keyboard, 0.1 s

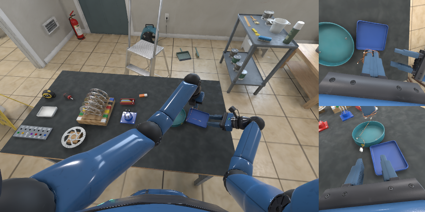R 306 731 429, -75 53 40, 47 0 88, 42. L 213 669 492, 28 96 8, 87 -22 -44, 2. Base. Camera 1642, 0 81 59, 100 0 0

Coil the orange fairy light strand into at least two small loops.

L> x1
